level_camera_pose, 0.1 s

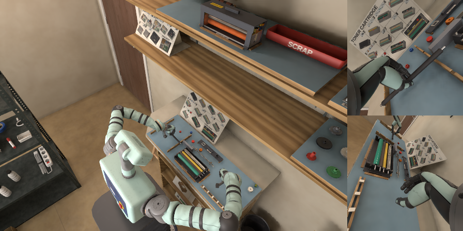R 261 1266 612, 1 100 0, -7 0 100, 22, tips 12 22 105, 18 57 105, 3 57 106. L -52 1344 1022, 4 100 3, -78 5 -62, 7, tips 13 -28 104, 17 -47 105, 3 -48 105. Base. Camera 1418, -2 74 67, 100 3 0
R565816403501600500493500600022t500500500i500500500m500500500 L487836506504600503422505438007t500500500i500500500m500500500 B500500500

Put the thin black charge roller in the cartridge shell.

R565817403500600500493500600023 L492834494511599509423514438000t502484494i500513495m500505498
